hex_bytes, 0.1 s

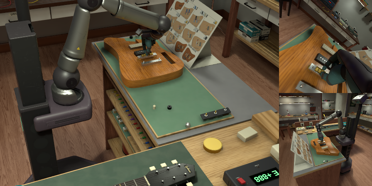R 55 882 1588, -2 100 4, -39 -5 92, 0, tips 15 36 124, 16 56 125, 7 44 68, -10 41 61, -21 40 55. Base. Camera 1831, 1 58 81, 100 -2 0

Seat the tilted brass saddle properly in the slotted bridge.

7F47F580A7787EA7FEFFF800800800800800800800800800800800800800800800800800800
